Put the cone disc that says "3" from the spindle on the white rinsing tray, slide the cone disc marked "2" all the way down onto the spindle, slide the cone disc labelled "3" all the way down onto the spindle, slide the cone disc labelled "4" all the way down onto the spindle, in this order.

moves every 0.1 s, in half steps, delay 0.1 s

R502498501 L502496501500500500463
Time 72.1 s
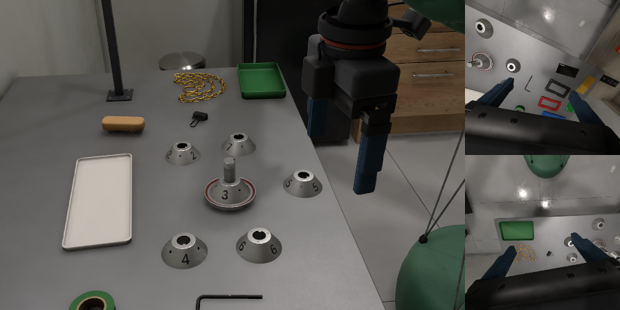C533 R539567520500600500527500404110e558530643 L530580367500600500527500404110e650543329

L499502512499500502500
L492510526498498506500
R502498504 L480526552495494511500
L467540577491492516500
L461550593492490519500e445512522
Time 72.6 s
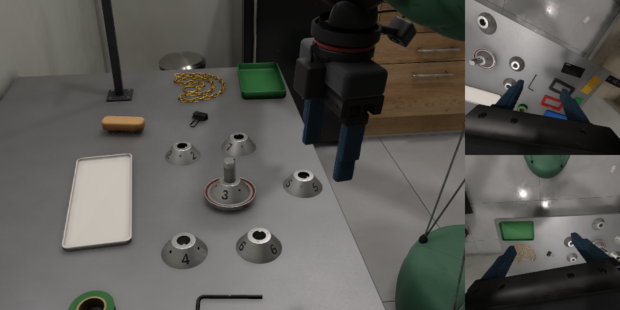C533 R539567520500600500527500404110e558530643 L524588379491600496532498405073e646545330

L457552599492488521500e444512524
L458552600491488523500e439512528
L460554602491490523500e434516532
L460552599491490523500e431520535
L458552598491490523500e423518543
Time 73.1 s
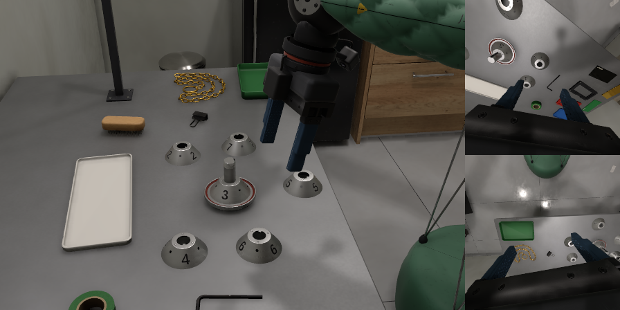C533 R539567520500600500527500404110e558530643 L514601403474596487541498409073e632547337

L459552596491490520500
L461552597491490520500
L463550594492490521500
L468542580493492520500e428524554
L476532562494494515500e444514544
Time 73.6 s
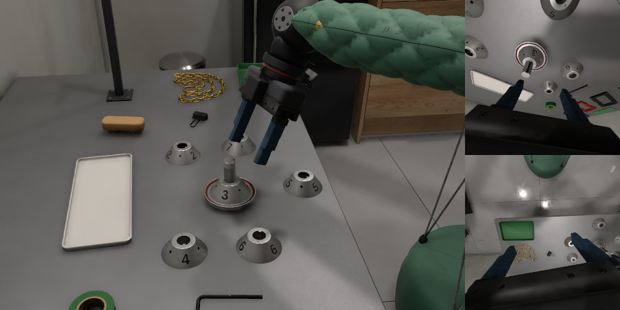C533 R539567520500600500527500404110e558530643 L504615427460588476549499413073e613552349

R504496498 L485518538496496509500
L495508518498498506500
hold
hold
hold
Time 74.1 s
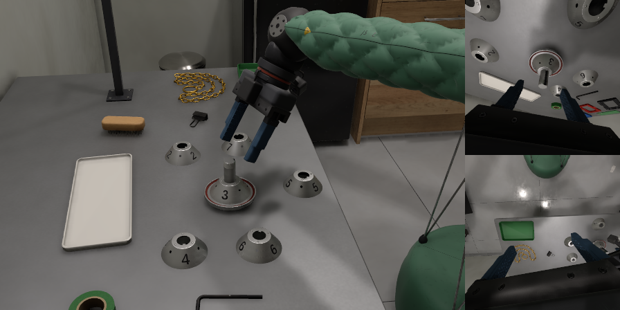C533 R539567520500600500527500404110e558530643 L501618433456586474551500414073e608553353

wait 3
L504496498
L505494496
R503496500
hold
hold
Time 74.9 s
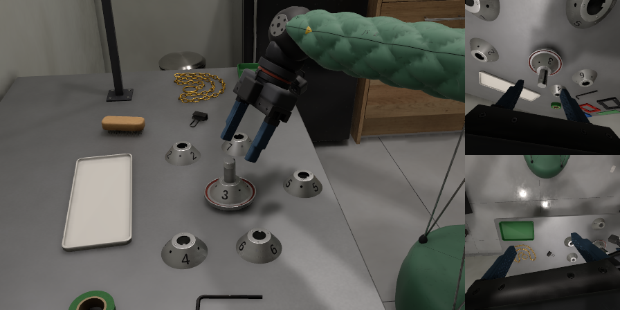C533 R539567520500600500527500404110e558530643 L502618433456586474551500414073e609552353

hold
L496512495495500507500
L490528490491500516500
L485546487484500526500
L482554487481500531500e486536510
